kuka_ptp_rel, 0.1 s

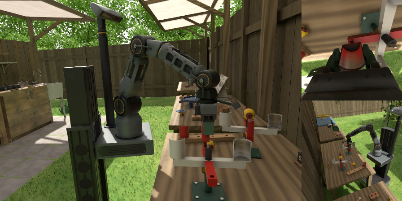R joints 45 20 101 0 59 -32, 376 -319 202, 0 0 -100, -23 -97 0, 53. Torso joints 487. Base. Camera 124 -1038 468, 6 98 -19, 100 -7 -5

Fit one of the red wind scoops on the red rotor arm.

PTP_REL {A1 0.00, A2 0.35, A3 0.15, A4 0.00, A5 -0.49, A6 0.01}
GRIP(46.4)
